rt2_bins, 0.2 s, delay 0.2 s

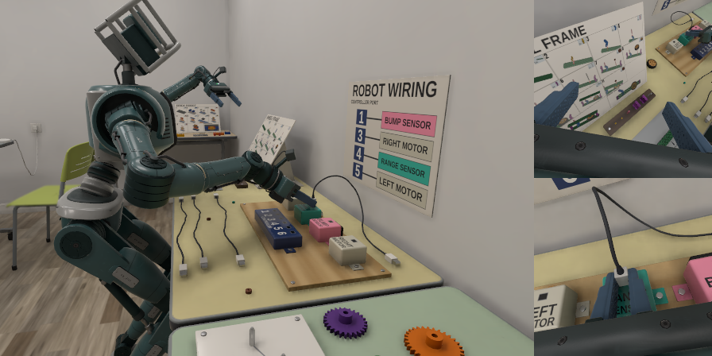R 525 -325 67, 84 2 -54, 2 -100 0, 15. L 398 344 320, 51 -59 -62, -76 -65 0, 110. Base. Camera 180 -1187 359, 24 94 -24, 97 -24 1

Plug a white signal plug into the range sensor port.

0 128 128 128 128 126 128 186 128 128 128 128 128 128 0 128 128 128
